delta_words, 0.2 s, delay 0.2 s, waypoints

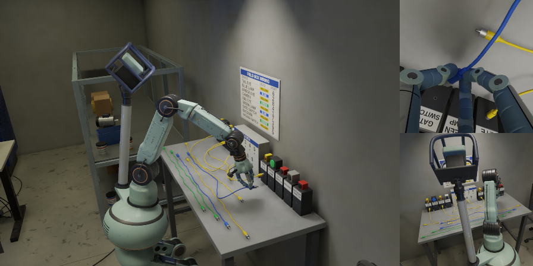R 181 851 1425, 25 97 -1, -20 6 98, 5, tips 0 -22 145, 3 0 145, -6 2 147. Base. Camera 937, -3 37 93, 100 7 0

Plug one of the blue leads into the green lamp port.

R right 13 down 15 away 37 ccw 16 open 16t500520490i474486478m530485476 B499500500
